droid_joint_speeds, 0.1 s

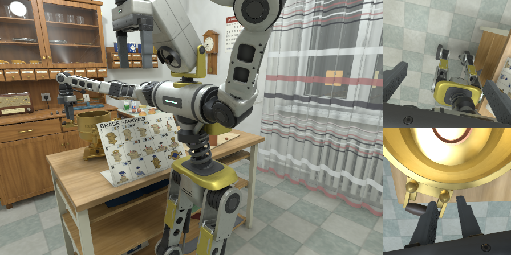R joints 66 83 -43 48 72 -105 128, 309 -705 251, 0 0 -100, -23 97 0, 28. L joints 158 33 -112 94 146 -107 57, 307 147 528, 0 0 -100, 0 -100 0, 110. Torso joints 467. Base. Camera 545 654 524, -60 -75 -27, -78 63 -1

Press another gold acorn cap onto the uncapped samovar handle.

[0.10, -0.11, 0.07, 0.49, 0.02, -0.27, -0.75, 0.75, 0.00, 0.00, 0.00, 0.00, 0.00, 0.00, 0.00, 0.00, 0.000, 0.000, 0.000, 0.00]
